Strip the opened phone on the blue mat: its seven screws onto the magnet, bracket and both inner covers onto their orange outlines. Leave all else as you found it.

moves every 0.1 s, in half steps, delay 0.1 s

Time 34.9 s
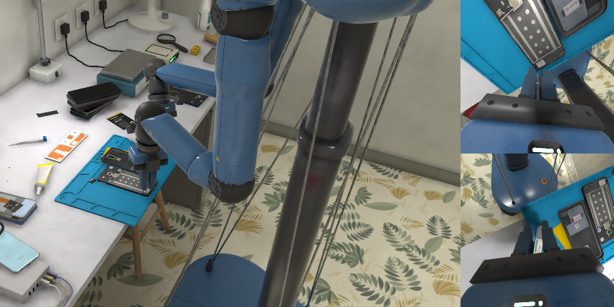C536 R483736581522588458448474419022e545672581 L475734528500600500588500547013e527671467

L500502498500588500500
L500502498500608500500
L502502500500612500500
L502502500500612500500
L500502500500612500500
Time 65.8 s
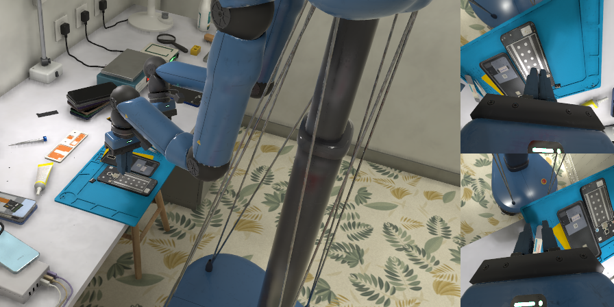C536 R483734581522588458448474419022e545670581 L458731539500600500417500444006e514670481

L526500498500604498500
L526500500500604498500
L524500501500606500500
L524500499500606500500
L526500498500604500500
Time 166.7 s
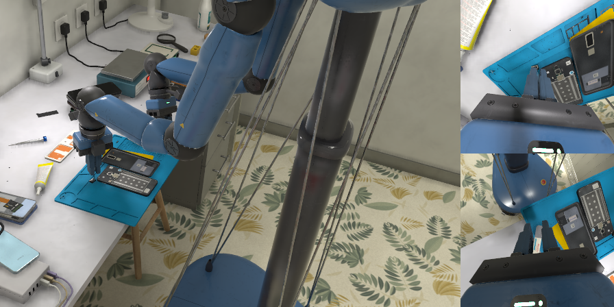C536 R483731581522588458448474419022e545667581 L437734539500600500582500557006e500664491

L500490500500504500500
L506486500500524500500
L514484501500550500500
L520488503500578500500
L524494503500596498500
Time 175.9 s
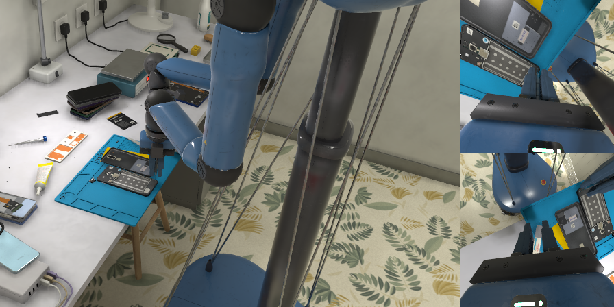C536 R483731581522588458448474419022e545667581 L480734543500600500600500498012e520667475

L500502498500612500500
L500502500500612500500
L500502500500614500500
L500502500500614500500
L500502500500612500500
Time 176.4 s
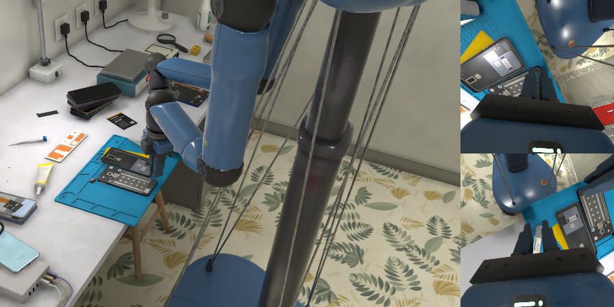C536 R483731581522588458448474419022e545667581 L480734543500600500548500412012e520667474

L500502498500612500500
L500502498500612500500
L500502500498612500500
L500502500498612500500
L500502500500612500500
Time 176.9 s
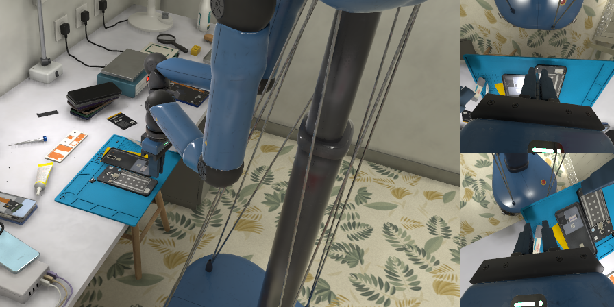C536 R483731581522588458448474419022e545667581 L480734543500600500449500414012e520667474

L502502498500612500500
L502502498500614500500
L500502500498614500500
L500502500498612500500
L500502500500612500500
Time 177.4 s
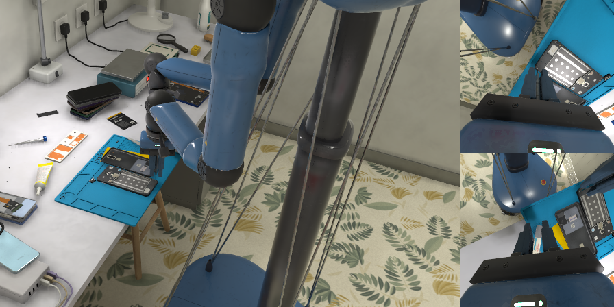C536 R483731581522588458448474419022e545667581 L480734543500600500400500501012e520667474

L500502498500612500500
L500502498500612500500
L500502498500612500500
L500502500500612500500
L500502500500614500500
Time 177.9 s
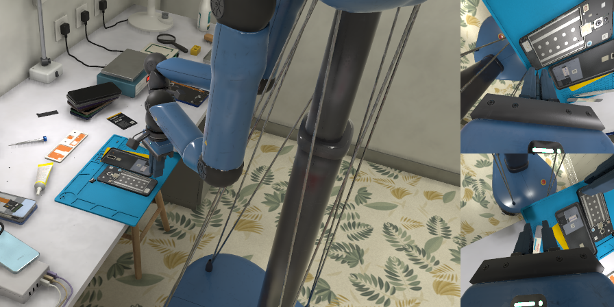C536 R483731581522588458448474419022e545667581 L480734543500600500450500587012e520667474

L502502500500612500500
L502502500500612500500
L500502498500612500500
L500502498500604500500
L500502500500566500500
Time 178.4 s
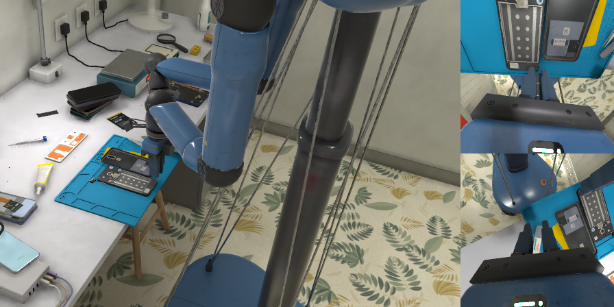C536 R483731581522588458448474419022e545667581 L480734543500600500558500581012e520667474

L500502500500526500500
hold
L500502498500502500487
hold
hold
hold
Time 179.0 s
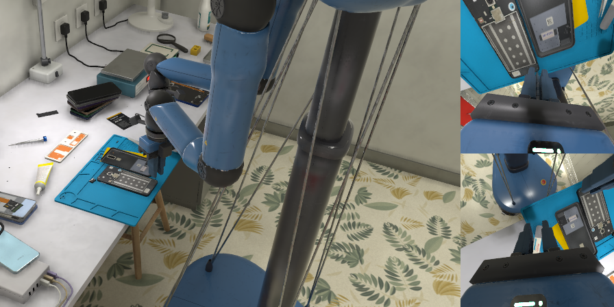C536 R483731581522588458448474419022e545667581 L480734543500600500573500568012e520667474

hold
hold
L500502500498494500500
L500502500498454500500
L500502500500414500500
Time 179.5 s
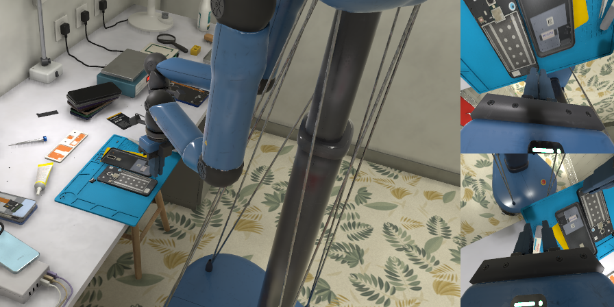C536 R483731581522588458448474419022e545667581 L480734543500600500572500570006e520667475

L500502500500394500500
L502502498500390500500
L502502498500390500500
L500502500500390500500
L500502500500390500500
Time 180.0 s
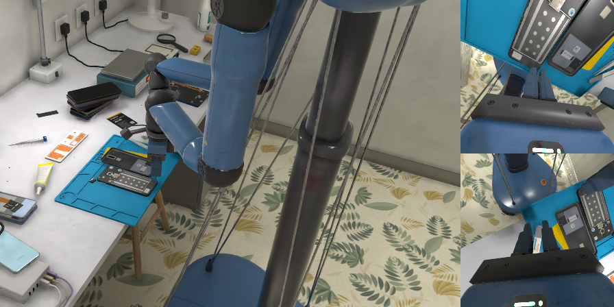C536 R483731581522588458448474419022e545667581 L480734543500600500475500597006e520667474

L500502500500390500500
L500502500500390500500
L500502498500390500500
L500502498500390500500
L500502500500392498500
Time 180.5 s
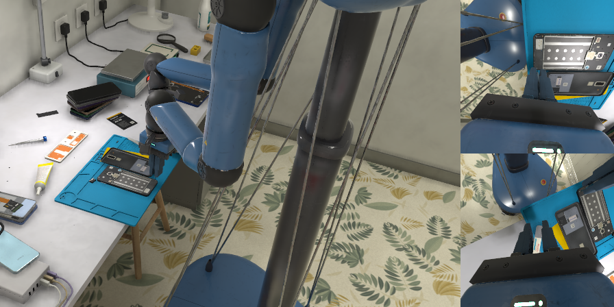C536 R483731581522588458448474419022e545667581 L480734543500600500407499537006e520667474

L500502500500390498500
L500502500500390500500
L502502500500390500500
L502502498500390500500
L500502498500390500500
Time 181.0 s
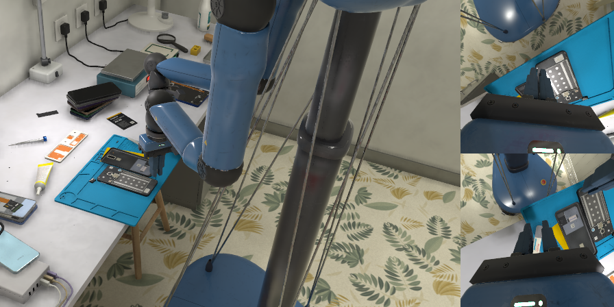C536 R483731581522588458448474419022e545667581 L480734543500600500421500438006e520667474

L500500500500390500500
L500500500500390500500
L500500500500390500500
L500500500500390500500
L500500500500390500500
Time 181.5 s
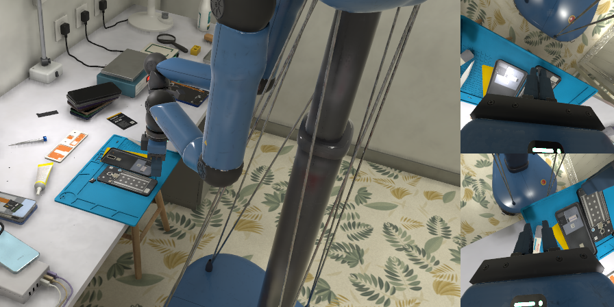C536 R483731581522588458448474419022e545667581 L480734543500600500514500401006e520667474

L500500500500390500500
L500500500500390500500
L500500500500390500500
L500500500500392500500
L500500500500390500500
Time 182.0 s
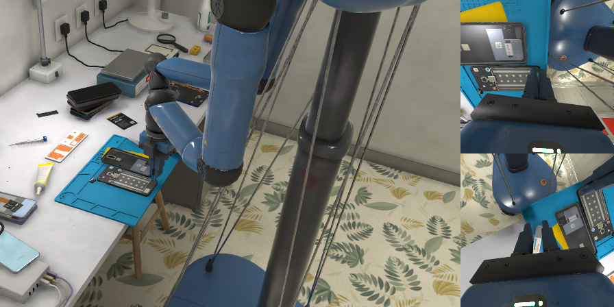C536 R483731581522588458448474419022e545667581 L480734543500600500593500462006e520667475

L500500500500396502500
L500500500500436502500
hold
hold
hold
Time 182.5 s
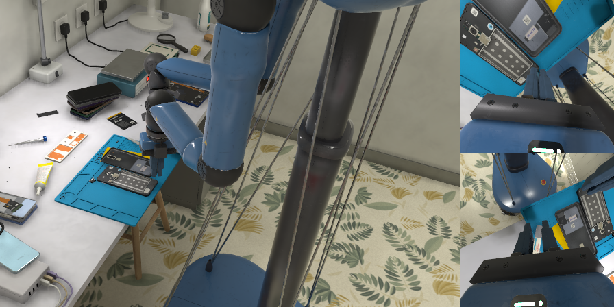C536 R483731581522588458448474419022e545667581 L480734543500600500595500531006e520667474

L500500500500500500510
L500500500500500500506
hold
hold
hold
hold
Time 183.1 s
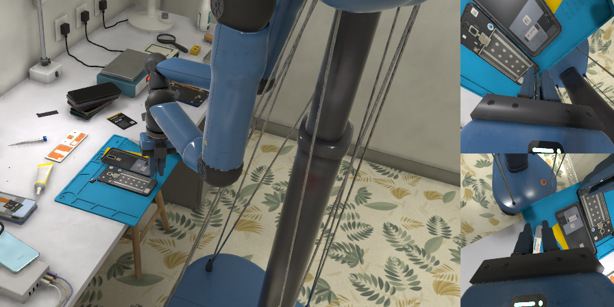C536 R483731581522588458448474419022e545667581 L480734543500600500595500531013e520667474

L500502500500524500500
L500502500500570500500
L500502500500600500500
L500502500500610500500
L500502498500610500500
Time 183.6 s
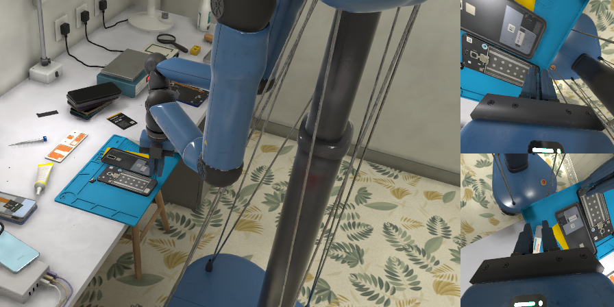C536 R483731581522588458448474419022e545667581 L480734543500600500599500487012e520667474

L500502498500610500500
L500502500500612500500
L502502500500612500500
L502502500498610500500
L500502500498610500500
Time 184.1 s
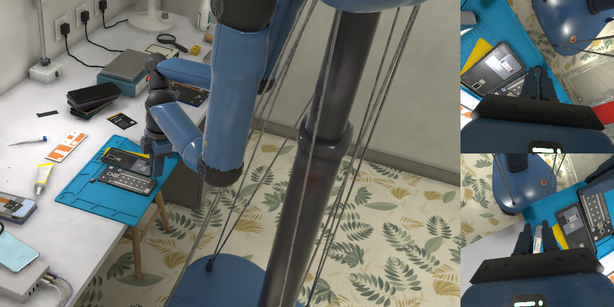C536 R483731581522588458448474419022e545667581 L480734543500600500538501408012e520667474

L500502500500612498500
L500502498500612498500
L500502498500610500500
L500502498500610500500
L500502500500612500500
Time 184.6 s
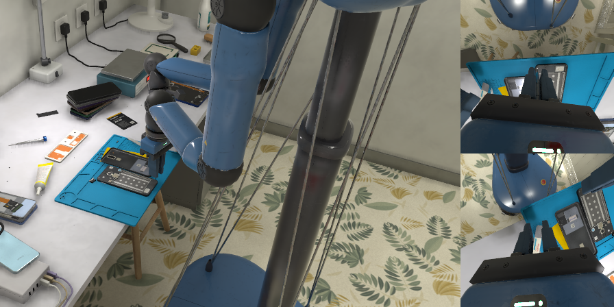C536 R483731581522588458448474419022e545667581 L480734543500600500440500420012e520667474

L500502500500610500500
L502502500500610500500
L502502500500612500500
L500502498500612500500
L500502498500610500500
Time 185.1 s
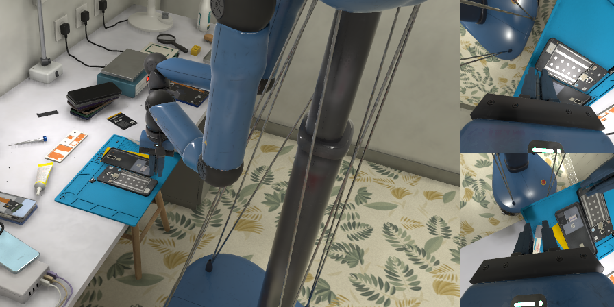C536 R483731581522588458448474419022e545667581 L480734543500600500401500512012e520667474

L500502500500610500500
L500502500500612500500
L500502500500612500500
L500502500500610500500
L500502498500610500500
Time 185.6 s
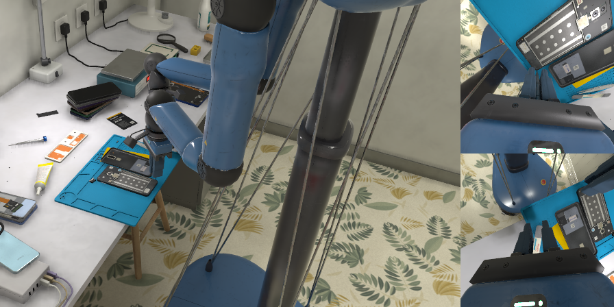C536 R483731581522588458448474419022e545667581 L480734543500600500461500592012e520667475

L502502498500612500500
L502502500500610500500
L500502500500610500500
L500502500500586500500
L500502500500542500500
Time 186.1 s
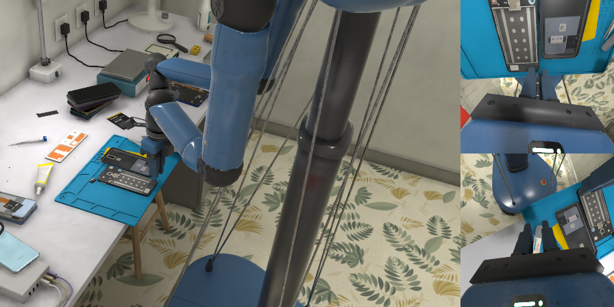C536 R483731581522588458448474419022e545667581 L480734543500600500560500580012e520667475

hold
hold
L500502498500500500487
hold
hold
hold
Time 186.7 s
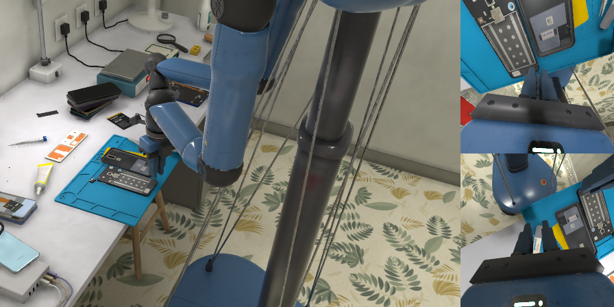C536 R483731581522588458448474419022e545667581 L480734543500600500574500568012e520667475

hold
hold
L500502500500474500500
L500502500500430500500
L500502500500400500500
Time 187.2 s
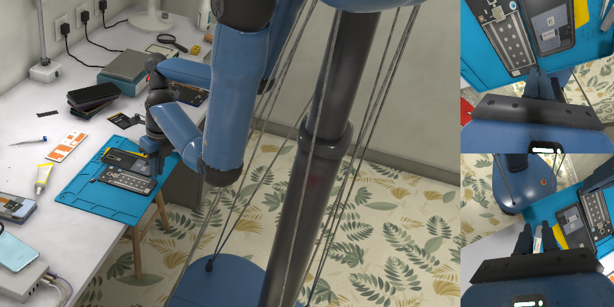C536 R483731581522588458448474419022e545667581 L480734543500600500568500573006e520667475

L500502500500390500500
L500502500500390500500
L500502500500390500500
L500502500500388500500
L500502500500388500500
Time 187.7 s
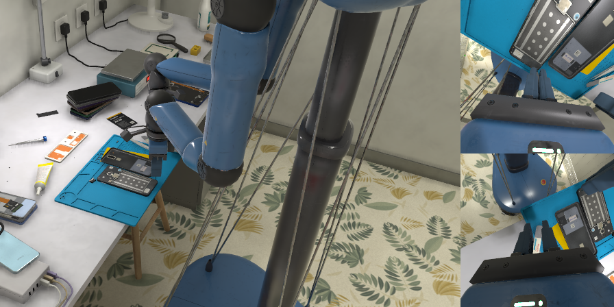C536 R483731581522588458448474419022e545667581 L480734543500600500466500594006e520667474

L500502500500388500500
L500502500500388500500
L500502500500388500500
L500502500500388500500
L500502500500390500500
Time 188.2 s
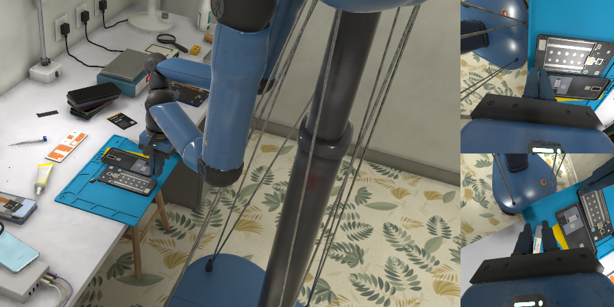C536 R483731581522588458448474419022e545667581 L480734543500600500404500528006e520667474

L500502500500390500500
L500502500500388500500
L500502500500388500500
L500502500500388500500
L500502500500388500500
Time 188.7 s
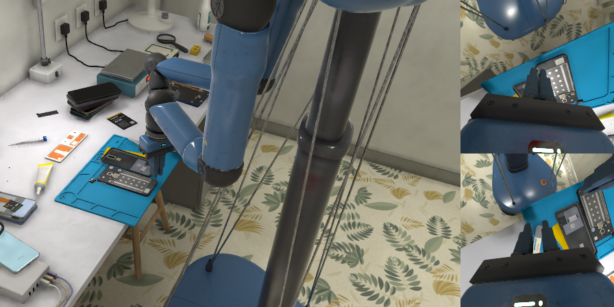C536 R483731581522588458448474419022e545667581 L480734543500600500427500431006e520667474

L500502500500388500500
L500502500500388500500
L500502500500388500500
L500502500500390500500
L500502500500390500500
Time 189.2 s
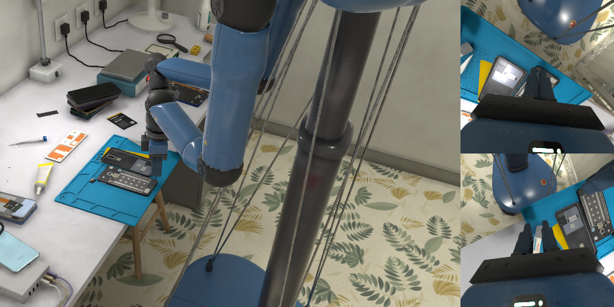C536 R483731581522588458448474419022e545667581 L480734543500600500523500403006e520667475

L500502500500388500500
L500502500500388500500
L500502500500388500500
L500502500500388500500
L500502500500388500500
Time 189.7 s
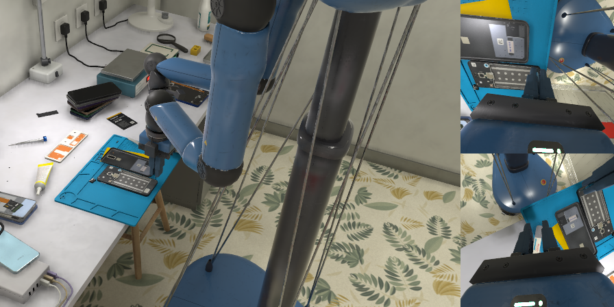C536 R483731581522588458448474419022e545667581 L480734543500600500596500471006e520667475

L500502500500414500500
L500502500500458500500
hold
hold
L500502500500498500510
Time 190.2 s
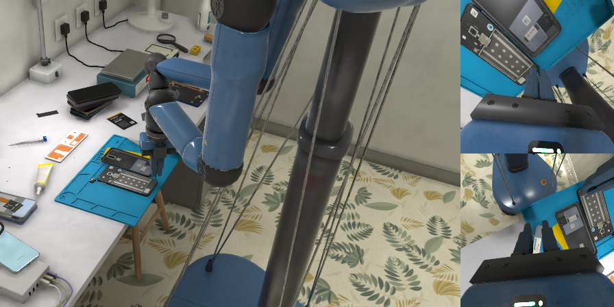C536 R483731581522588458448474419022e545667581 L480734543500600500595500530006e520667475

L500502500500500500506
L500502500500500500500
hold
L500502500500508500500
L500502498500546500500
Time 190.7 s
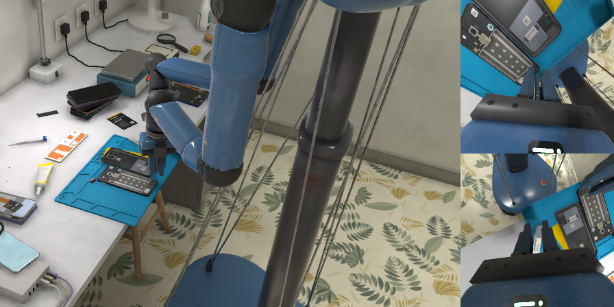C536 R483731581522588458448474419022e545667581 L480734543500600500595500531015e520667475

L500502498500586500500
L500502500500606500500
L500502500500610500500
L500502500500612500500
L500502500500612500500
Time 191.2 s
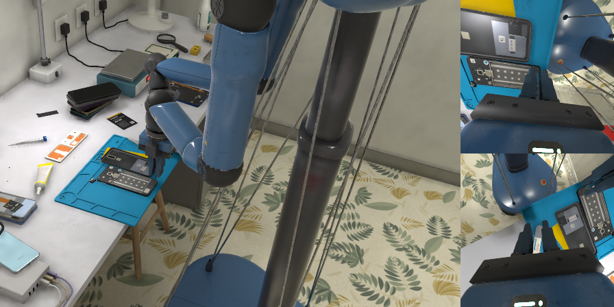C536 R483731581522588458448474419022e545667581 L480734543500600500590500457012e520667475

L502502500500612500500
L502502498500610500500
L500502498500610500500
L500502500500612500500
L500502500500610500500
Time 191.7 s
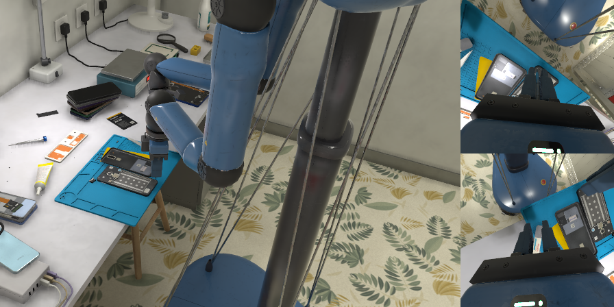C536 R483731581522588458448474419022e545667581 L480734543500600500508500400012e520667474

L500502500498610500500
L500502500498612500500
L500502500500612500500
L500502498500610500500
L502502498500610500500
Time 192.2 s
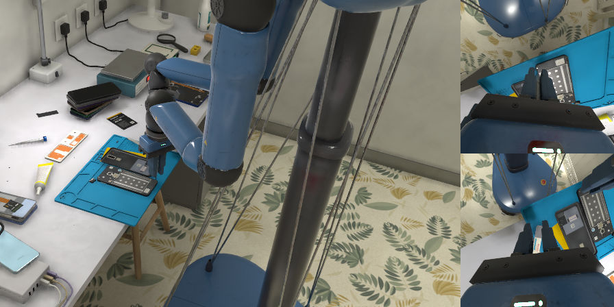C536 R483731581522588458448474419022e545667581 L480734543500600500418500443012e520667475

L502502498500610500500
L500502500500612500500
L500502500498612500500
L500502500498610500500
L500502500500610500500
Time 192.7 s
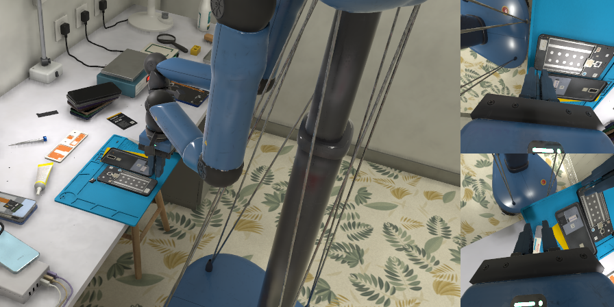C536 R483731581522588458448474419022e545667581 L480734543500600500409500543012e520667474

L500502498500612500500
L500502498500612500500
L500502500500610500500
L500502500500610500500
L500502500500610500500
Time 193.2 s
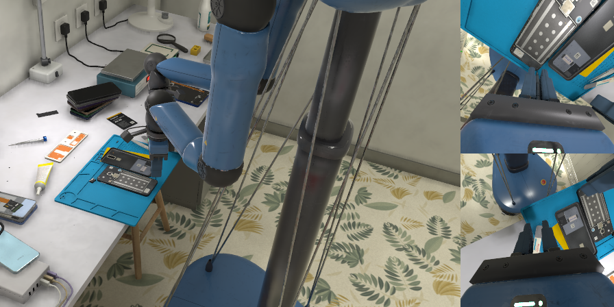C536 R483731581522588458448474419022e545667581 L480734543500600500491500600012e520667475

L502502498500610500500
L502502498500604500500
L500502500500564500500
L500502500500524500500
hold
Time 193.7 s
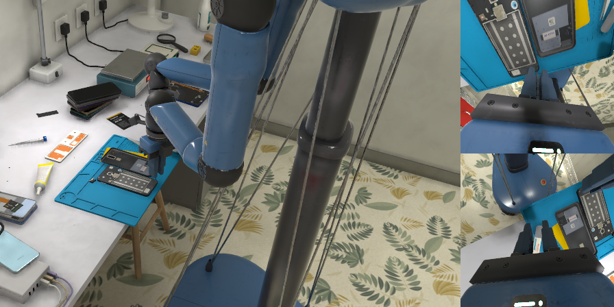C536 R483731581522588458448474419022e545667581 L480734543500600500572500569012e520667474

L500502500500500500488
hold
hold
hold
hold
hold
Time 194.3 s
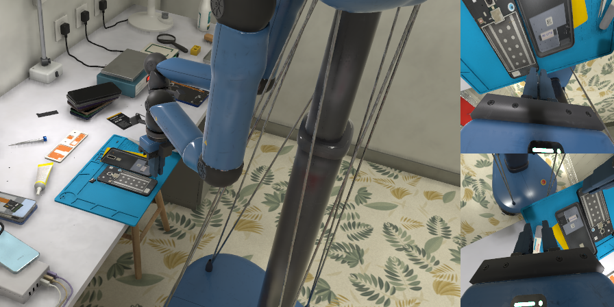C536 R483731581522588458448474419022e545667581 L480734543500600500574500568007e520667474

L500502498500492500500
L500502498500454500500
L500502498500412500500
L500502500500392500500
L502502500500390498500
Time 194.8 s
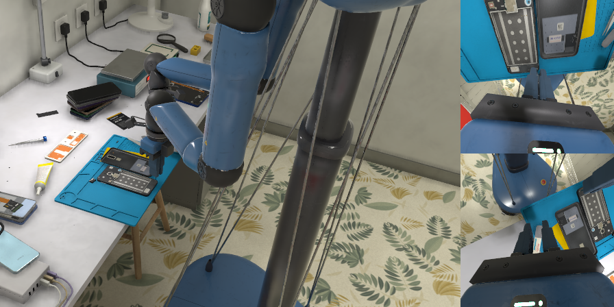C536 R483731581522588458448474419022e545667581 L480734543500600500547500588006e520667474

L502502500500390498500
L500502500500388500500
L500502500500388500500
L500502500500388500500
L500502500500388500500
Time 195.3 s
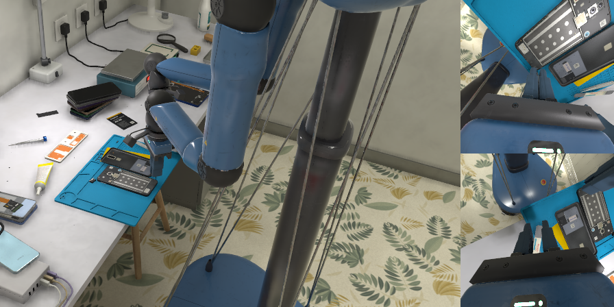C536 R483731581522588458448474419022e545667581 L480734543500600500447500585006e520667474

L500502500500388500500
L500502500500390500500
L500502500500390500500
L500502500500388500500
L500502500500388500500
